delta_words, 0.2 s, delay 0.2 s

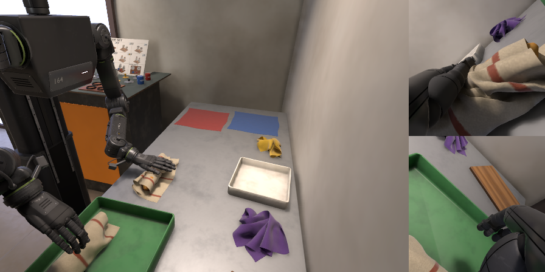R -296 441 340, -5 100 1, 97 5 -25, 81, tips 13 -11 103, 17 89 104, 4 90 105, -11 90 102, -24 88 86. L -175 581 715, 44 89 -9, -88 45 18, 25, tips 47 -87 62, 23 -122 80, 4 -129 86, -15 -121 82, -33 -103 72. Base. Camera 1383, 1 48 88, 100 -3 0

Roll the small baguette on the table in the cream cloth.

R tipaway 0t500499500i500501500m500501500r500500500l500501499 L left 17 down 3 away 4 tipright 2 open 1t501501501i500500500m500500500r500500501l500500500 B500500500
